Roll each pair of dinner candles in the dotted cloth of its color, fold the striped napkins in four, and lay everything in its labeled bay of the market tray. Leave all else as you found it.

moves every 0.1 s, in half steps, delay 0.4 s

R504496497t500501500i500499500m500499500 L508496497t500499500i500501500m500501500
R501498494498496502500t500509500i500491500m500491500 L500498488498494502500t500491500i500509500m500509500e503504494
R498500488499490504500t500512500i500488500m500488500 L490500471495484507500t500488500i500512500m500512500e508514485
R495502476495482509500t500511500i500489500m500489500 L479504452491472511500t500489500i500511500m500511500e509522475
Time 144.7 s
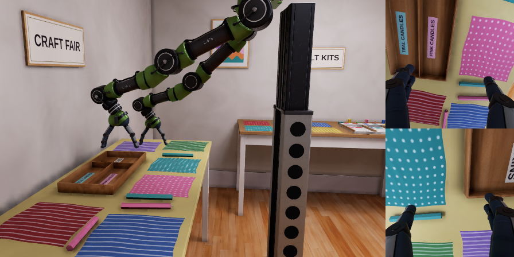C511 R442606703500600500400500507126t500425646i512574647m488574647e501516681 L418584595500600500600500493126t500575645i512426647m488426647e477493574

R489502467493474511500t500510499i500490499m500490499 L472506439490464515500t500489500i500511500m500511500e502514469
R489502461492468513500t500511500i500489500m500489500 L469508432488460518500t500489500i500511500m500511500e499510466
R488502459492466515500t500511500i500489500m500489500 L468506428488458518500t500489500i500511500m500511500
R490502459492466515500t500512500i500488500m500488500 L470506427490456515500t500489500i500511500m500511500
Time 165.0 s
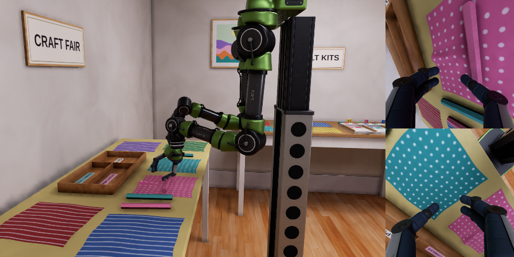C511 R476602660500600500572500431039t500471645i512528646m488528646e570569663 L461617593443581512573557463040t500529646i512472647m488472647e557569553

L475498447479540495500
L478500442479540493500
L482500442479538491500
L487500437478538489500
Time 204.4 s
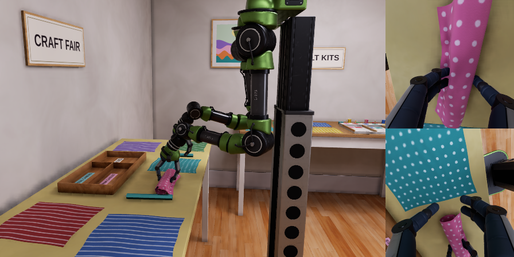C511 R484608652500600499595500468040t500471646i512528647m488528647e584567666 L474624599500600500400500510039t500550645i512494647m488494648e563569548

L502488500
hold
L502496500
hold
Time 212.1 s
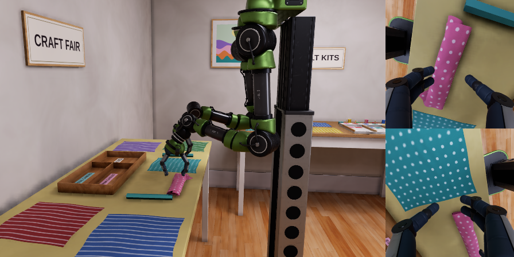C511 R484608652500600499595500468040t500471646i512528647m488528647e584567666 L479615592500600500401500485058t500538645i512463646m488463646e567569546

L473494463498456500500
L475494463498456500500
L473494461500456500500
L475496461500456500500
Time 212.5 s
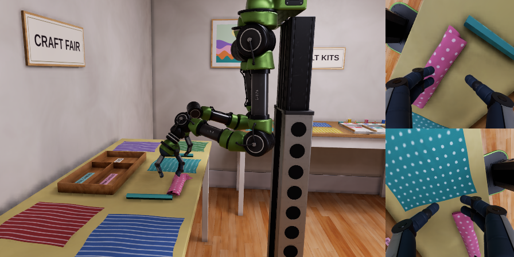C511 R484608652500600499595500468040t500471646i512528647m488528647e584567666 L474614585500600500409500460058t500538645i512463646m488463646e564569549

L475498463500456500500
L475500463498454502500
L475502463498454500500
L475502463498456500500
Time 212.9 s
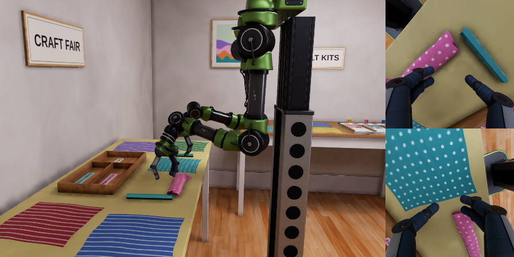C511 R484608652500600499595500468040t500471646i512528647m488528647e584567666 L469613579500600500423500437058t500538645i512463646m488463646e559569551

L475502463500456500500
L477502463500456500500
L475502463500456500500
L477504463498456500500
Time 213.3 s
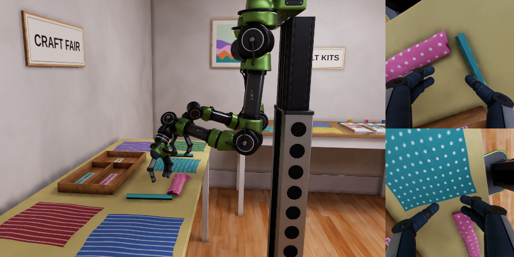C511 R484608652500600499595500468040t500471646i512528647m488528647e584567666 L464613572500600500443500418058t500538645i512463646m488463646e553569554

L475506465498458500500
L480514468500462500500
L484524474500468500500
L494528483500478500500
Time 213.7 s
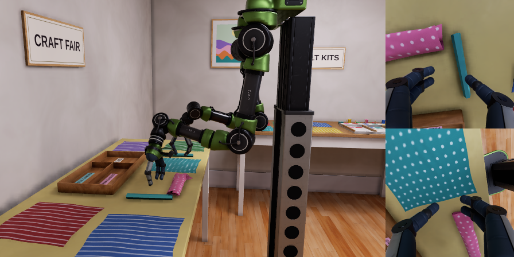C511 R484608652500600499595500468040t500471646i512528647m488528647e584567666 L460614566500600500466500406058t500538645i512463646m488463646e547569555

L499528490500488500500
L501518496
L502508500500498502500
hold
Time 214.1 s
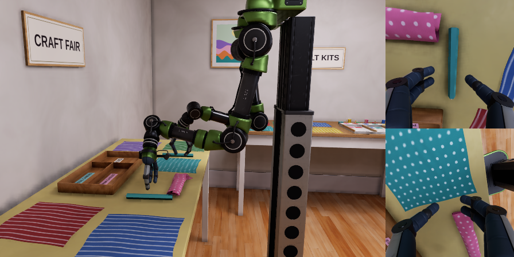C511 R484608652500600499595500468040t500471646i512528647m488528647e584567666 L456616560500600500489500401058t500538645i512463646m488463646e541568556

hold
hold
L502510500t500496500i500504500m500504500
L502522500t500492500i500507500m500507500
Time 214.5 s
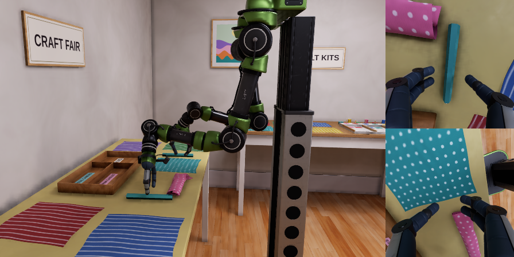C511 R484608652500600499595500468040t500471646i512528647m488528647e584567666 L455620559500600500495500400058t500538645i512463646m488463646e540568556

L502534500t500496500i500503500m500503500
L500540500t500498500i500502500m500502500
L502536500t500495500i500504500m500505500
L500524500
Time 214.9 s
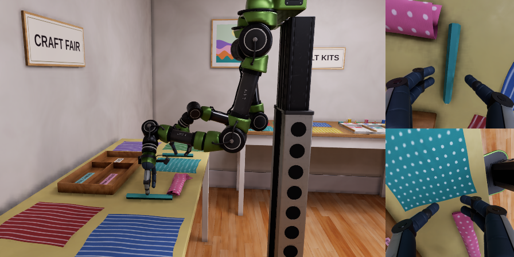C511 R484608652500600499595500468040t500471646i512528647m488528647e584567666 L455622559500600500495500400052t500535645i512466646m488466646e540568556

L502512500t500495500i500504500
Lt500499500i500501500m500501500
Lt500495499i500504500m500504500
Lt500499500i500502500m500502500
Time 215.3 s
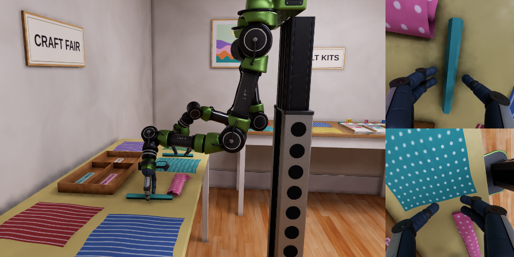C511 R484608652500600499595500468040t500471646i512528647m488528647e584567666 L455628559500600500495500400042t500529645i512470646m488471646e540568556

Lt500496499i500502500m500502500
Lt500497500i500503500m500503500
Lt500496500i500504500m500505500
Lt500497500i500504500
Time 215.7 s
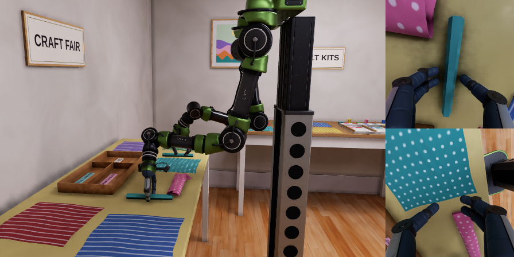C511 R484608652500600499595500468040t500471646i512528647m488528647e584567666 L455629559500600500495500400036t500526645i512473646m488473646e540568556

Lt500496500i500504500m500505500
Lt500496500i500504500m500504500
Li500504500m500504500
Lt500496500i500504500m500505500
Lt500501500i500504500m500499500
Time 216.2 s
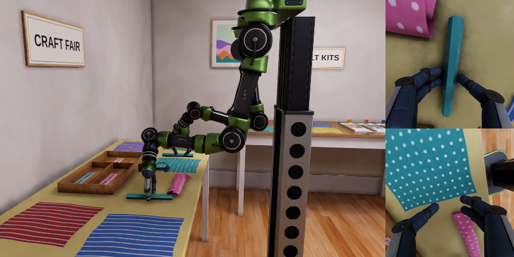C511 R484608652500600499595500468040t500471646i512528647m488528647e584567666 L455629559500600500495500400028t500522645i512477646m488478646e540568556

Lt500500501i500499500m500501500
Lt500496498i500502499m500504498
Lt500491497i500505498m500507498
Lt500489496i500508498m500509498
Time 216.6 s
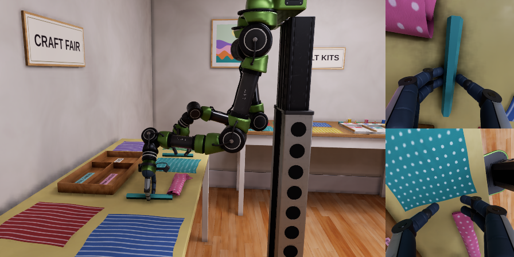C511 R484608652500600499595500468040t500471646i512528647m488528647e584567666 L455629559500600500495500400021t500519645i512481646m488481647e540568556

Lm500508498
hold
Lm500508497
hold
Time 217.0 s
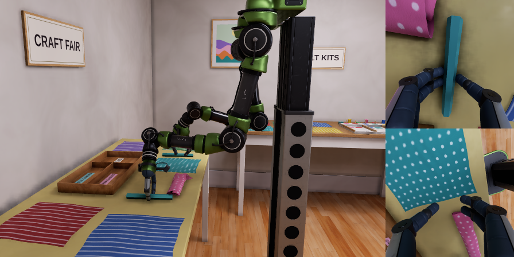C511 R484608652500600499595500468040t500471646i512528647m488528647e584567666 L455629559500600500495500400020t500518645i512481646m488482646e540568556

hold
R500500500500506500500 L502478502500504500500
R498500502500512500500 L505456503500508500500
R494502503500522500500 L505426509500514500500
R492504503500528500500 L510410517500520500500
R490504503502534500500 L511424525500530500500
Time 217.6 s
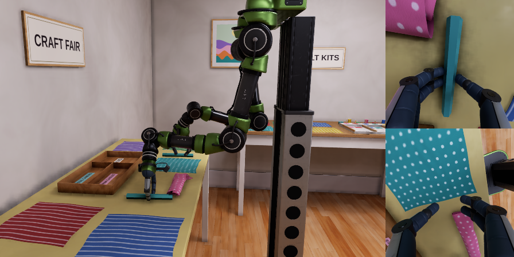C511 R484608652500600499595500468040t500471646i512528647m488528647e584567666 L455629559500600500495500400019t500518645i512482646m488482646e540568556

R492506503502534500500 L514454532500538500500
R490504503500534500500 L517480538500544500500
R491504505500534500500 L520492544500546500500
R491504505500534500500 L520496546500546500500
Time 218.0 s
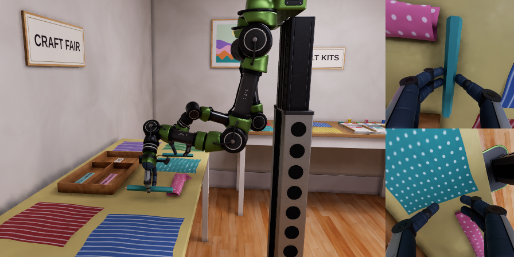C511 R483608653500600499590500456040t500471646i512528647m488528647e581568666 L456616561500600500486500401019t500518645i512482646m488482646e542568556

R490504503500536500500 L521498548500546500500
R490506503500536500500 L519498548500546500500
R490504503500534500500 L519498548500546500500
R490504503500534500500 L521498548500546500500
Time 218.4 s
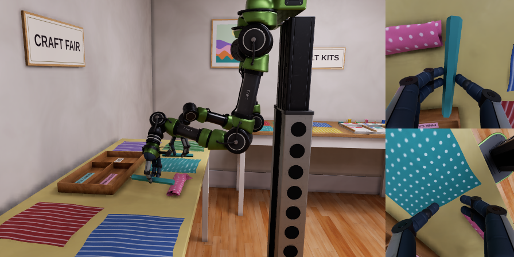C511 R481609653500600499578500438040t500471646i512528647m488528647e577569665 L459613568500600500461500408019t500518645i512482646m488482646e547569556

R490504503500534500500 L521496550500546500500
R490504503500534500500 L521496548500546500500
R491504505502534500500 L521496548502546500500
R491506505502534500500 L519498548502546500500
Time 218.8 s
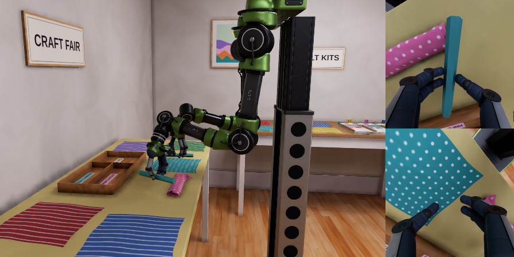C511 R479610654500600499564500423040t500471646i512528647m488528647e572569664 L462612576500600500437500422019t500518645i512482646m488482646e551569555

R490504503500534500500 L521498548502546500500
R490506503500534498500 L521498548500546500500
R490504503500534500500 L521498548500546500500
R490504503500536500500 L519498548500546500500
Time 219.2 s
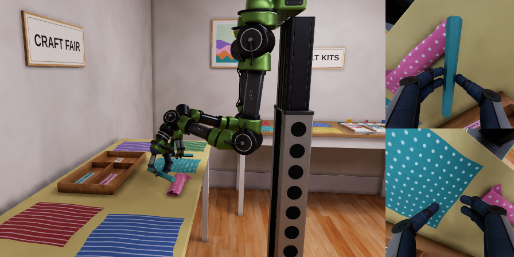C511 R477611655500600500546500411040t500471646i512528647m488528647e567569662 L465612585500600499418500443019t500518645i512482646m488482646e555569554

R490504503500536500500 L519498548502546500500
R491504505500534500500 L521496548502546500500
R491504505500534500500 L521496548502546502500
R492504503500532500500 L520498544500542502500
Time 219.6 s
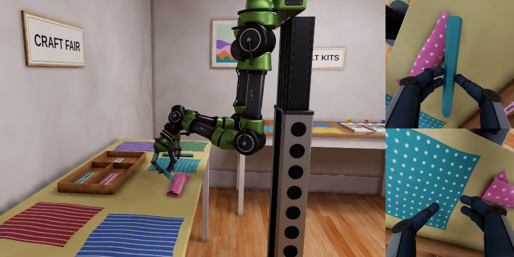C511 R475612655500600500530500404040t500471646i512528647m488528647e563569661 L468612592500600499406500465019t500518645i512482646m488482646e556569553

R494504503500528500500 L517498538500538500500
R494502501500520500500 L512498529500528500500
R498502500500514500500 L509498519502520500500
R498500500 L505498509
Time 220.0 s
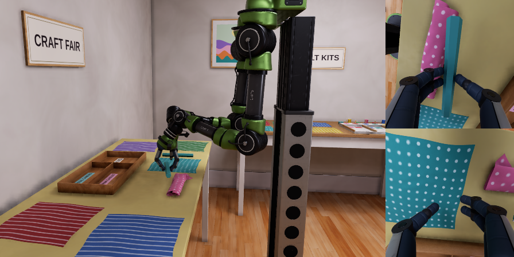C511 R473613656500600500509500400040t500471646i512528647m488528647e558569660 L471612600500600500400500492019t500518645i512482646m488482646e558569552

L505498503
hold
R502498500
hold
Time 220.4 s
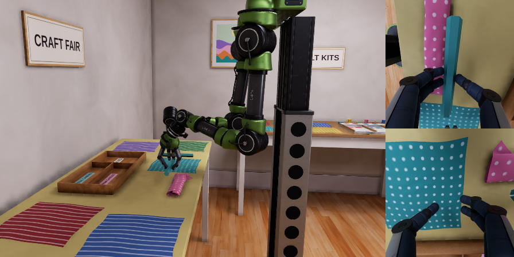C511 R472614657500600500495499400040t500471646i512528647m488528647e555569659 L473612606500600499401500511019t500518645i512482646m488482646e558569552

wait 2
B500497500
B500489500
B500476500
B500464500
B500454500
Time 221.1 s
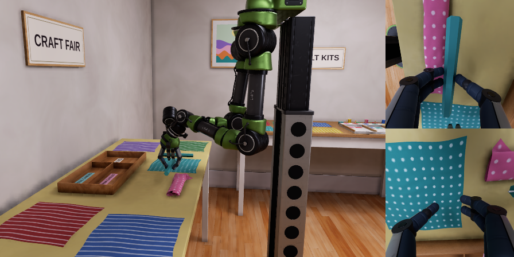C511 R472614657500600499493499400040t500471646i512528647m488528647e554569659 L473612607500600500401500513019t500518645i512482646m488482646e558569552

B500446500
Li500508497 B500440500
B500438500
B500438499
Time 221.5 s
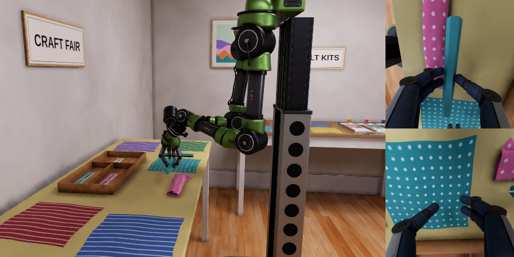C511 R473614665500600500493500400040t500471646i512528647m488528647e555569668 L474612614500600501401500512019t500518645i512482646m488482646e559569561

B500441499
B500446500
B500454500
B500463500
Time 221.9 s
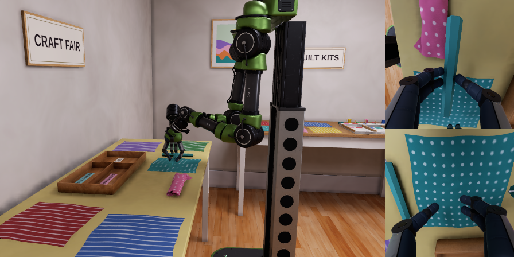C511 R475614694500600499493499400040t500471646i512528647m488528647e557569700 L476612644500600500401500513019t500518645i512482646m488482646e561569592

B500475500
B500487500
hold
hold
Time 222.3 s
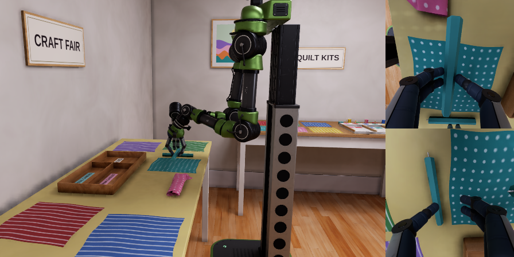C511 R476614715500600499493499400040t500471646i512528647m488528647e558569717 L477612665500600500401500513019t500518645i512482646m488482646e562569609

hold
hold
hold
hold
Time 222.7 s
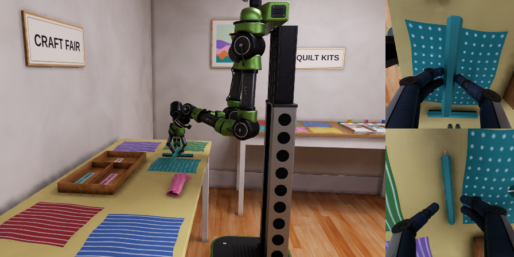C511 R476614722500600499493499400040t500471646i512528647m488528647e559569724 L478612672500600500401500513019t500518645i512482646m488482646e563569616

hold
hold
hold
R502506500 L503506504
